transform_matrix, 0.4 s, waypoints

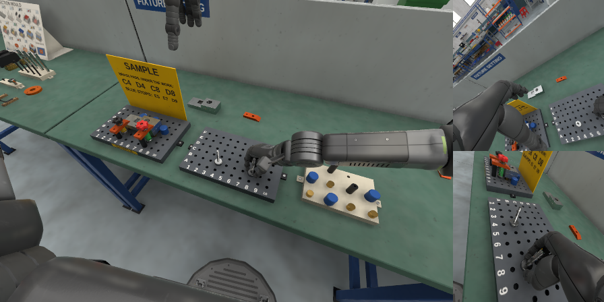R 408 3 40, -14 15 -98, 75 66 -1, 7, tips 7 32 123, 17 63 125, 7 44 66, -10 41 59, -21 40 53. L 429 167 429, 0 0 -100, -100 0 0, 96, tips 15 12 123, 21 -106 124, 4 -106 125, -13 -107 122, -28 -104 102. Base. Head 12 50. Camera 74 17 544, 62 13 -77, 20 -98 0
right matrix: -0.643 0.752 -0.141 0.408 0.737 0.659 0.151 0.003 0.207 -0.007 -0.978 0.040; gripper: 0.007; thumb: 0.007 0.032 0.123; index: 0.017 0.063 0.125; middle: 0.007 0.044 0.066; ring: -0.010 0.041 0.059; little: -0.021 0.040 0.053
left matrix: 0.001 -1.000 -0.003 0.429 -1.000 -0.001 0.000 0.167 0.000 0.003 -1.000 0.429; gripper: 0.096; thumb: 0.015 0.012 0.123; index: 0.021 -0.106 0.124; middle: 0.004 -0.106 0.125; ring: -0.013 -0.107 0.122; little: -0.028 -0.104 0.102
base: 0.000 0.000 0.000
head: 0.205 0.870

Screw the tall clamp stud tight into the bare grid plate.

right matrix: -0.382 0.920 -0.086 0.409 0.901 0.392 0.187 0.002 0.205 -0.006 -0.979 0.040; gripper: 0.000; thumb: 0.024 0.068 0.105; index: 0.022 0.028 0.106; middle: 0.007 0.045 0.063; ring: -0.010 0.042 0.057; little: -0.021 0.041 0.052
left matrix: 0.001 -1.000 -0.004 0.429 -1.000 -0.001 0.001 0.167 -0.001 0.004 -1.000 0.429
base: 0.000 0.000 -0.001
head: 0.203 0.869
